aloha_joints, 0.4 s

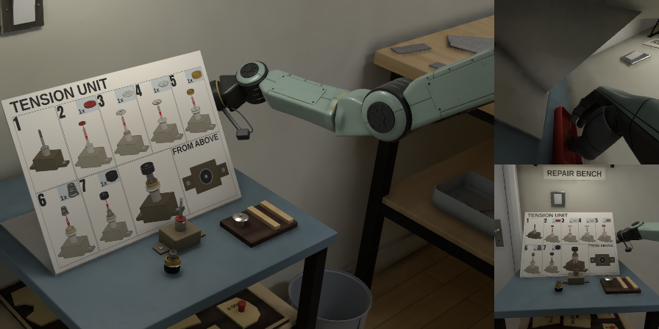R joints -39 44 41 59 -45 -101, 617 617 31, 38 45 -81, -27 89 37, 27, tips 18 33 148, 31 78 150, 9 79 151, -13 49 72. Torso joints 648. Base. Camera -924 693 850, 86 -16 -49, -14 -99 8
[-0.679, 0.764, 0.723, 1.033, -0.793, -1.762, 0.23, 0.018, 0.033, 0.148, 0.031, 0.078, 0.150, 0.009, 0.079, 0.151, -0.013, 0.049, 0.072, 0.648, 0.000, 0.000, 0.000]

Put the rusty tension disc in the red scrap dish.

[-0.679, 0.766, 0.717, 1.037, -0.792, -1.767, 0.37, 0.021, 0.022, 0.149, 0.031, 0.084, 0.150, 0.008, 0.084, 0.150, -0.013, 0.048, 0.079, 0.648, 0.000, 0.000, 0.000]
